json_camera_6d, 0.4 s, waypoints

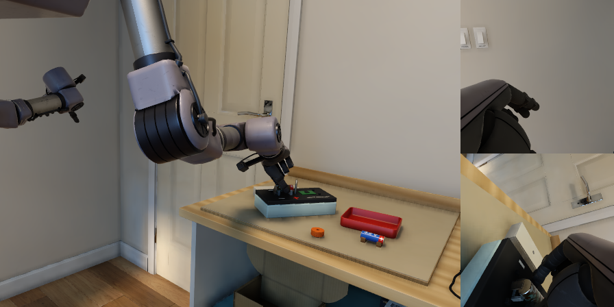R 144 90 982, 48 82 32, -12 -30 94, 2, tips 13 33 124, 21 58 125, 5 43 67, -11 40 60, -27 37 55. L -593 -141 1307, 5 65 76, 85 37 -37, 96, tips 15 12 123, 26 -105 124, 5 -106 125, -16 -106 122, -40 -102 103. Base. Camera 1151, 5 -98 -20
{"right": {"position": [0.144, 0.090, 0.982], "rotation": [-0.869, 0.493, 0.047, -0.122, -0.304, 0.945], "gripper": 0.002, "thumb": [0.013, 0.033, 0.124], "index": [0.021, 0.058, 0.125], "middle": [0.005, 0.043, 0.067], "ring": [-0.011, 0.040, 0.060], "little": [-0.027, 0.037, 0.055]}, "left": {"position": [-0.593, -0.141, 1.307], "rotation": [0.520, -0.667, 0.534, 0.853, 0.366, -0.373], "gripper": 0.096, "thumb": [0.015, 0.012, 0.123], "index": [0.026, -0.105, 0.124], "middle": [0.005, -0.106, 0.125], "ring": [-0.016, -0.106, 0.122], "little": [-0.040, -0.102, 0.103]}, "base": [0.000, 0.000, 0.000]}

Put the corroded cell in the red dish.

{"right": {"position": [0.158, 0.036, 0.967], "rotation": [-0.870, 0.485, 0.084, -0.078, -0.304, 0.950], "gripper": 0.000, "thumb": [0.019, 0.051, 0.117], "index": [0.019, 0.041, 0.118], "middle": [0.005, 0.043, 0.064], "ring": [-0.011, 0.041, 0.057], "little": [-0.027, 0.038, 0.053]}, "left": {"position": [-0.593, -0.141, 1.306], "rotation": [0.519, -0.667, 0.534, 0.853, 0.366, -0.373], "gripper": 0.096, "thumb": [0.015, 0.012, 0.123], "index": [0.026, -0.105, 0.124], "middle": [0.005, -0.106, 0.125], "ring": [-0.016, -0.106, 0.122], "little": [-0.040, -0.102, 0.103]}, "base": [0.000, 0.000, 0.000]}
